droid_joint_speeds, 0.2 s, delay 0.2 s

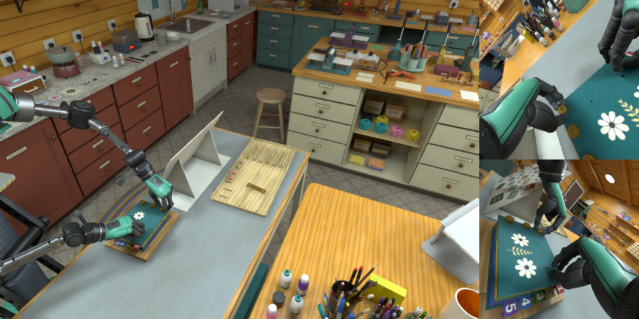R joints 28 14 -49 85 23 -31 5, 517 75 81, 32 28 -91, 66 62 42, 3, tips 15 38 124, 23 56 126, 6 56 126, -10 40 66, -21 39 60. L joints 49 48 -64 85 52 -44 18, 558 218 79, 1 2 -100, -94 34 0, 12, tips 14 -32 124, 24 -60 125, 6 -59 124, -10 -43 56, -22 -42 51. Torso joints 351. Base. Camera 988 -568 977, -12 78 -61, 99 17 1

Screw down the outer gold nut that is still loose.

[0.00, 0.00, 0.00, 0.00, 0.00, 0.00, 0.00, 0.83, 0.000, 0.000, 0.000, 0.000, 0.000, 0.000, 0.000, 0.000, 0.000, 0.000, 0.000, 0.000, 0.000, 0.000, 0.000, -0.14, -0.08, 0.16, 0.17, -0.72, -0.34, 1.00, 0.89, -0.008, 0.057, 0.017, 0.007, -0.033, 0.009, -0.001, -0.013, 0.005, 0.000, 0.000, 0.000, 0.000, 0.000, 0.000, 0.001, 0.000, 0.000, 0.00]
